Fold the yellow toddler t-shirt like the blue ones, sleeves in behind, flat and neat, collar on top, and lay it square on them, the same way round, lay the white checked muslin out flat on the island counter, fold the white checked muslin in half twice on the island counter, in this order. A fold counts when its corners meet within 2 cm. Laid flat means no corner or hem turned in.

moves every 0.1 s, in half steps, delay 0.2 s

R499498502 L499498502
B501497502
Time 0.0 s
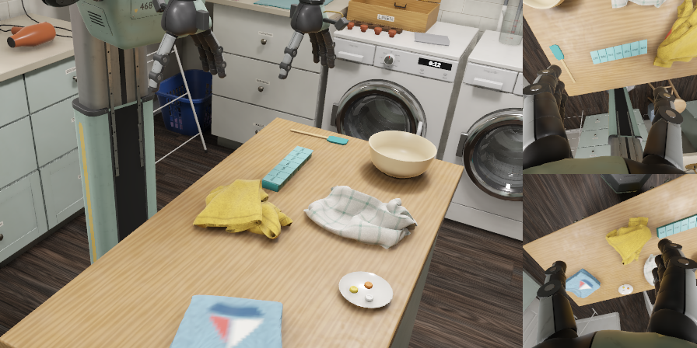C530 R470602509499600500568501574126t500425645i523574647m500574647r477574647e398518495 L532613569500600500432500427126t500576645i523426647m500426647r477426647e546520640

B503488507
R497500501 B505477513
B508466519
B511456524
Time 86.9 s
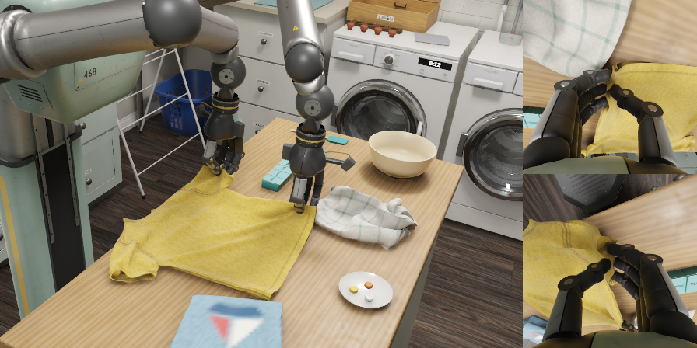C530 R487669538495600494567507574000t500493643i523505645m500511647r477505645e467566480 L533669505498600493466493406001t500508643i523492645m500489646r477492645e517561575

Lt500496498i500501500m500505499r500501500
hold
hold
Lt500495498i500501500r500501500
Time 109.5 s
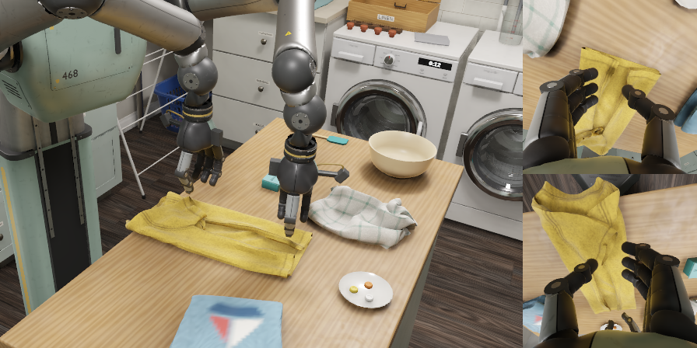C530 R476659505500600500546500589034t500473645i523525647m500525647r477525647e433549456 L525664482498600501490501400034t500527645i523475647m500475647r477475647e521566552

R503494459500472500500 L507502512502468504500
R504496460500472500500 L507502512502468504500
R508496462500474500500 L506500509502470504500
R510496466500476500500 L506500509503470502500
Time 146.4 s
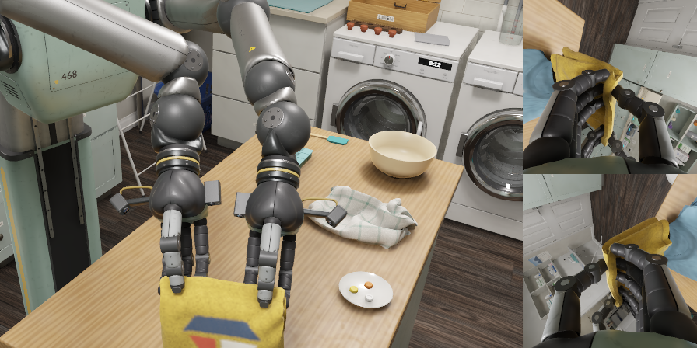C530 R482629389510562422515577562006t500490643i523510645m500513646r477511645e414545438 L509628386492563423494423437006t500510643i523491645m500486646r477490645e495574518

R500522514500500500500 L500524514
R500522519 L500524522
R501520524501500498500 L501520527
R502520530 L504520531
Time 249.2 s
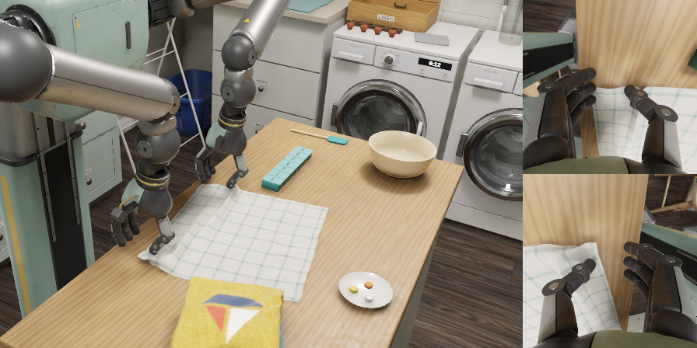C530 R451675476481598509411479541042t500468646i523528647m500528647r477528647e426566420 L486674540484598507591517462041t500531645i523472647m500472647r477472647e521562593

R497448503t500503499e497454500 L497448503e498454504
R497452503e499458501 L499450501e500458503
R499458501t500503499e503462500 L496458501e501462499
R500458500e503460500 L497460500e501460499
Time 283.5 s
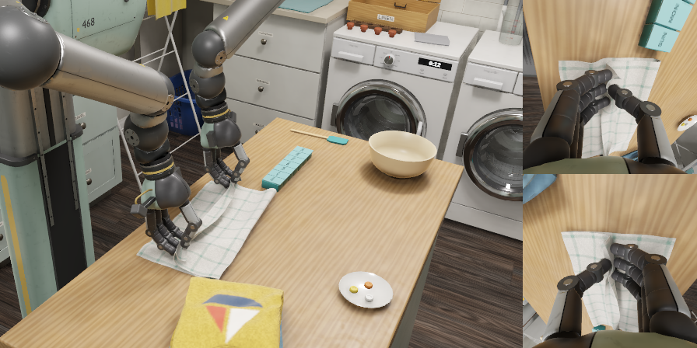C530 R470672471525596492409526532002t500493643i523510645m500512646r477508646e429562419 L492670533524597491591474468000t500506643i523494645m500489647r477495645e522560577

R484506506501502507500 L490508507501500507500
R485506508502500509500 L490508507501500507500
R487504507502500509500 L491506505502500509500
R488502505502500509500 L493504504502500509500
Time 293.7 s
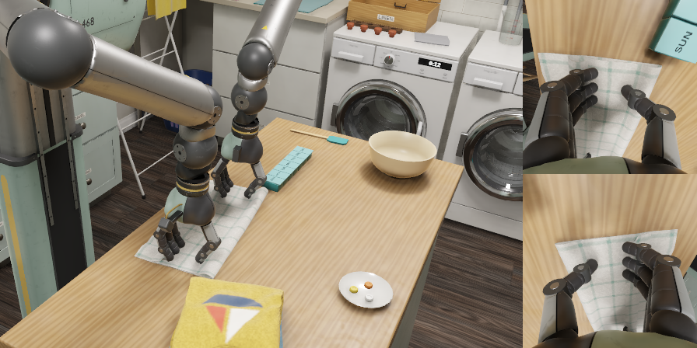C530 R474677470493600502407493536037t500472644i523526647m500526647r477527646e438563424 L497676530494600502596507473035t500527645i523474647m500474647r477474647e524563586

R494502503i500502500m500502500r500502500 L496506504t500511501i500499500m500498500r500499500
R494502503500500500500t500489501i500505500m500505500r500505500 L496506504500500500500t500514501i500496500m500495500r500496500
R494502503t500491501i500503500m500503500r500503500 L494506503t500511501i500498500m500498500r500498500
R494502503501500499500t500489501i500506500m500506500r500505500 L493506504t500513501i500495500m500495500r500495500
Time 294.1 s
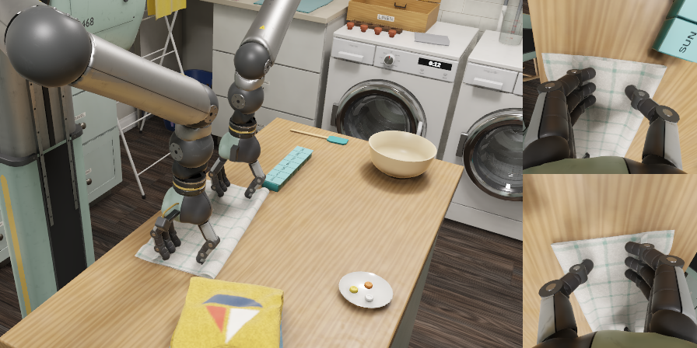C530 R473677470495600502407494536047t500465645i523530647m500530647r477530646e437562424 L496676530495600501596505473044t500533645i523471647m500471647r477471647e524563586

R493502504t500491500i500503500 L493504504500500500500t500510501i500497500m500498500r500497500
R491502502500500500500t500490500i500505500m500508500r500507500 L493504504t500513500i500495499m500495499r500494499
R491502502m500505500 L493506504t500509500i500497500r500495500
R491502502499500499500t500492500i500505500m500504500r500507500 L491504505t500511500i500494500m500494500r500491500
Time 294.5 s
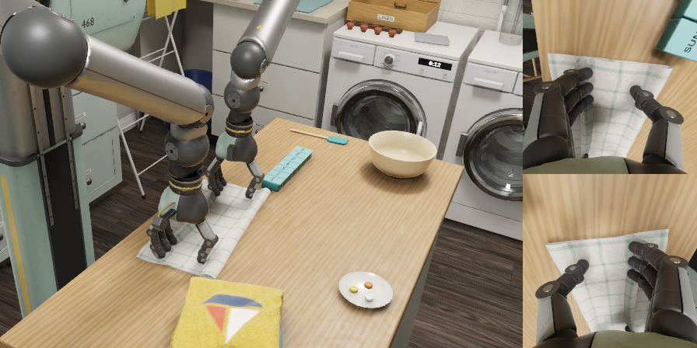C530 R472677471496600502407495536061t500458645i523535646m500536647r477535646e436563423 L494676530496600501596504473056t500540645i523467647m500467647r477468647e523563585

R491502502 L491504505500500500500t500510500i500494500m500495500r500490500
R494500503t500496500m500502500r500504500 Lm500496500
Rt500501500i500498500m500498500r500498500 Lt500505500r500498500
Rt500508500i500496500m500496500r500495500 Lt500499500i500502500m500502500r500503500
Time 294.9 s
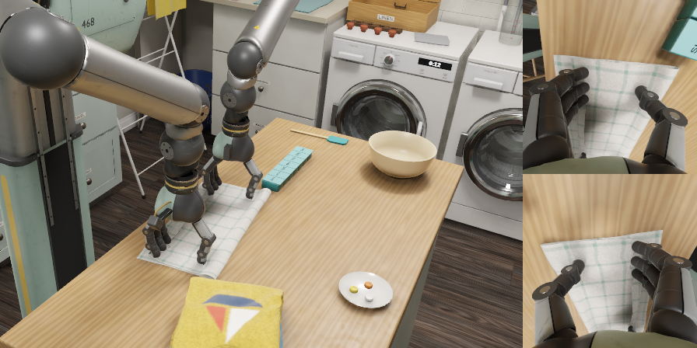C530 R470678471497600502407496536069t500452645i523539646m500539646r477541646e436563423 L493676531497600501596503473068t500548645i523461647m500462647r477458646e523564585

Rt500510500i500495500m500495500r500494500 Lt500494500i500504500m500504500r500505500
R499500501t500509500 Lt500491500i500505500m500505500r500506500
Rt500507500i500496500m500496500r500496500 Lt500491500i500505500r500505500
Ri500496500r500496500 Lt500492500i500504500m500504500r500504500
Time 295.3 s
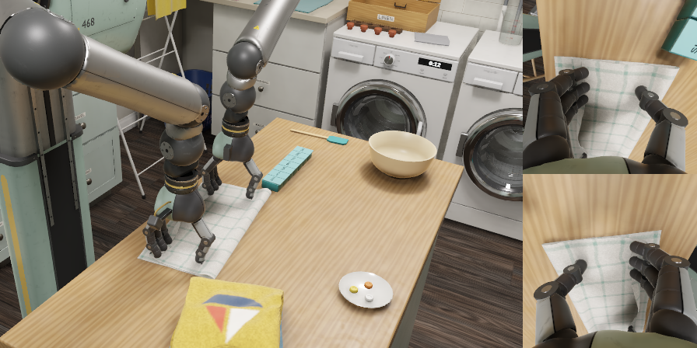C530 R470678471497600502407496536058t500459645i523535647m500535646r477537646e436563423 L493676531497600501596503473063t500545645i523464647m500465647r477461646e523564585

Rm500497500 Li500504500r500504500
Ri500497500m500497500r500497500 Lt500496500
Lm500502500r500503500
Rr500498500 Li500502500
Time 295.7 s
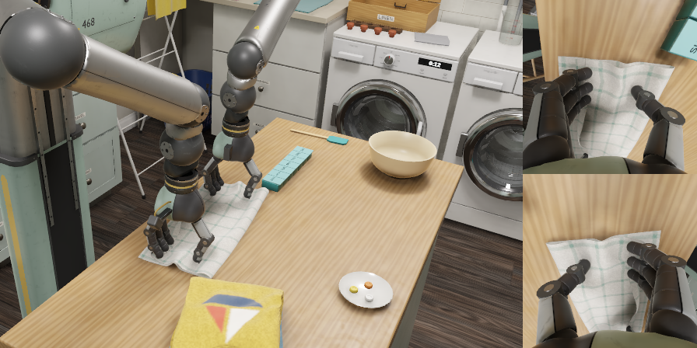C530 R470677471497600502407496536052t500462645i523531647m500532647r477533646e436563423 L493676531497600501596503473054t500540644i523468647m500468647r477465647e523564585

Rt500501500 Lt500498500
hold
Rm500499500
hold
Rt500501500i500501500m500500501 L496504504t500499500i500499500r500501500
R494502503t500498500i500505500m500504500r500504500 L493504504t500501500i500495500m500495500r500497500
R493502504t500499500i500506500m500505500 L493504504t500500501i500494500m500494500r500496500
R491502502t500496500i500509500m500509500r500508500 L491504505t500503501i500490500m500490500r500492500
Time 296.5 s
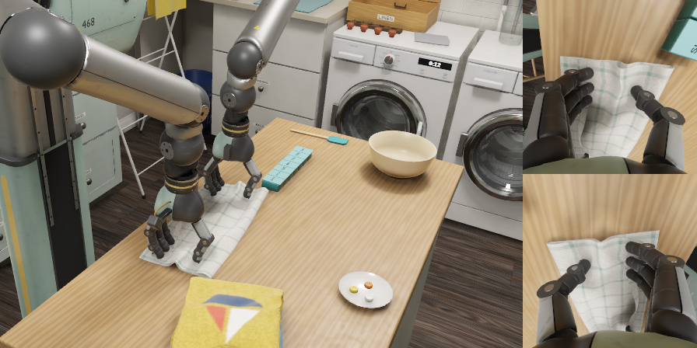C530 R470678471497600502407496536052t500462645i523532647m500531647r477533646e436563423 L493676531497600501596503473054t500541644i523468647m500469647r477466647e523564585

R491500502t500499500i500504500m500505500r500503500 L491504505t500499501i500494500m500495500r500496500
R490500504t500497500i500505500m500508500r500505500 L493504504t500502500i500493500m500494500r500493500
Rr500503500 L493504504i500497500r500497500
R494502503t500494500i500506500m500509500r500506500 L491504505t500504500i500494500m500493500r500494500
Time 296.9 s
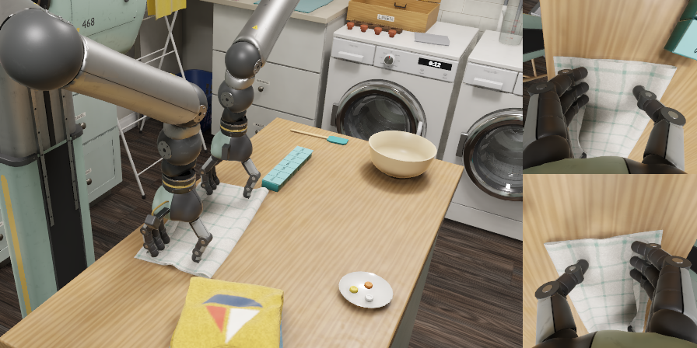C530 R469678472497600502407496536062t500459645i523538647m500538647r477538646e435563423 L492676531497600501596503473065t500544645i523460647m500461647r477460647e523564585

R494500503499500499500t500497500i500503500m500505500r500503500 Lt500502500i500497500m500496500r500497500
R494500503t500493500i500505500m500508499r500505500 L493504504500498500500t500505500i500493500m500492500r500494500
R497500503500500503500t500495500i500502500m500505499r500503500 L493502504501498504500t500503501i500496500m500494500r500497500
R497496503502500509500t500492500i500505500m500507499r500506500 L493500504504500510500t500507501i500492500m500490500r500493500
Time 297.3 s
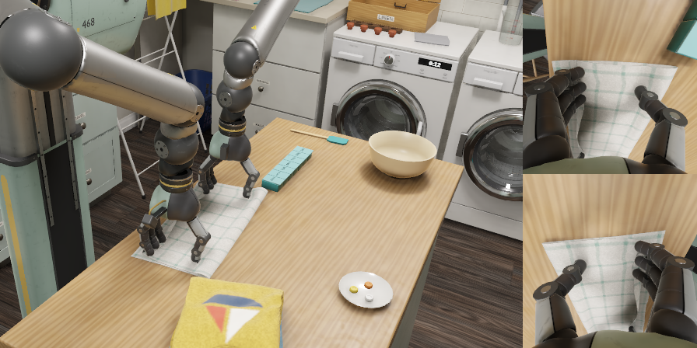C530 R468678472497600501407497536073t500455645i523543647m500546646r477543646e435563422 L491676531498600501596503473071t500546645i523456647m500457647r477455647e523564585

R497494503505500512500t500494500i500503500m500501500r500503500 L497498503504500513500t500504501i500496500m500494500r500497500
R499492501507500513500t500492500i500506500m500502501r500505500 L497494503504500516500t500506500i500496500m500495500r500496500
R499490501505500514500t500495500i500503500m500499501r500503500 L499494501504500516500t500506500m500499500r500498500
R499490501504500513500t500492500i500506500m500503501r500505500 L500494503504500516500t500508499i500496500m500497500r500496500
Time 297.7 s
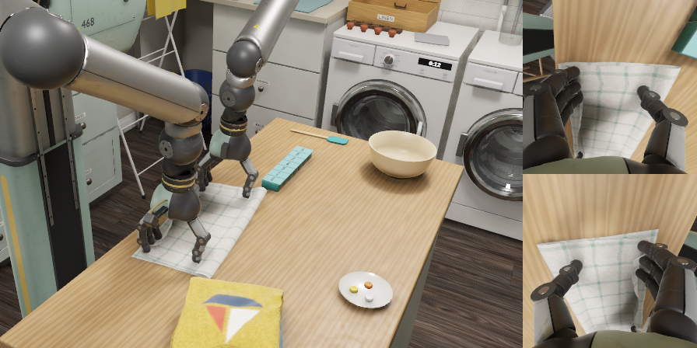C530 R467677472490599504407489535085t500448645i523547647m500551646r477548647e436562423 L490675532490599503596511473084t500551645i523450647m500449647r477450647e524564586

R500494503504500510500t500491500i500506500m500504500r500506500 L499496501502500511500t500508499
Rt500497500 Lt500507499
R499498501 L499500501
Rt500502500
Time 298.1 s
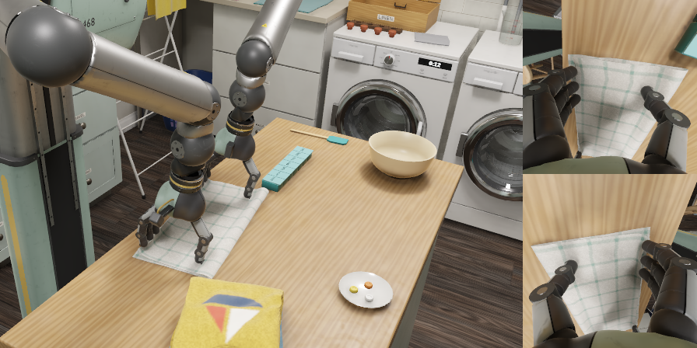C530 R467675472483598507408481535095t500441645i523554647m500554647r477554647e438562424 L490674532483598505595518473093t500557645i523447647m500447647r477447647e524564587

hold
Lt500501500
Rt500501500
hold
Lt500499500
R497492503t500502500m500499500r500499500 L499494501t500498501
R497480503t500505500i500498500m500497500r500497500 L499482501501500501500t500494501i500502500m500502500r500502500
R499470501t500501500i500499500m500498500r500499500 L499470501t500497500i500501500m500501500r500501500
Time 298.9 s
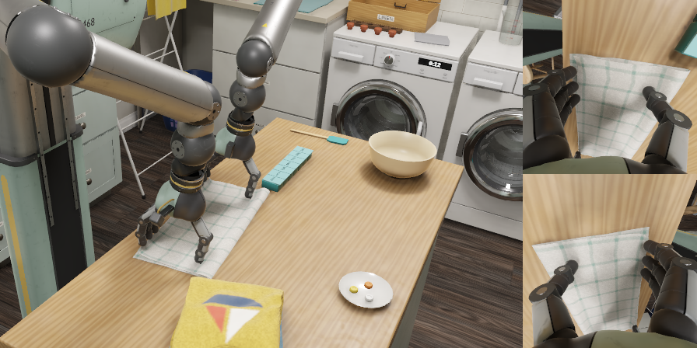C530 R467675472483598507408481535094t500443645i523554647m500555647r477555647e438562424 L490674532483598505595518473094t500558644i523447647m500446647r477447647e524564588

R499468501t500503500i500496500m500497500r500496500 L497468503t500497500i500499500m500499500
R499470501i500499500r500498500 L497470503t500497500i500501500m500501500r500502500
R496476501t500499500 L499474501t500500499r500501500
R499478501500492500500t500503500i500497500m500496500r500497500 L499478501500492500500t500497500i500504500m500504500r500505500e500484506
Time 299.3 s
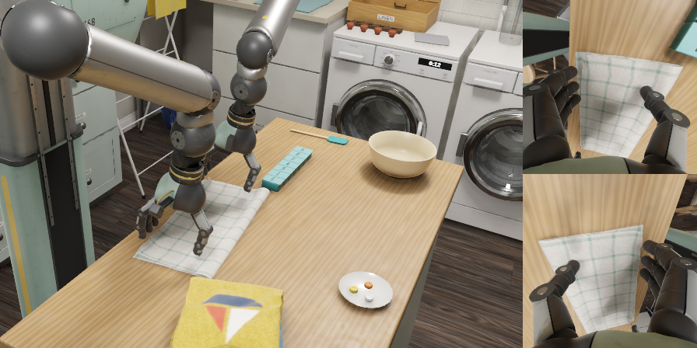C530 R467669472483598507408482535088t500446645i523552647m500552646r477552647e436558423 L490668532482598505595518473089t500554645i523447647m500447647r477448647e524560589

R504480502500478497500t500504500i500495500m500496500r500495500e508478509 L496482501500476497500t500496500i500504500m500505500e501488510
R510482505500466494500m500495500r500495500 L490482498500468494500i500505500m500505500r500505500
R514482506500464494500t500504500i500496500 L486482497500466494500t500497500i500504500m500504500
R518484508502464496500i500496500m500497500r500497500 L480484493500464494500t500498500i500504500m500504500r500503500
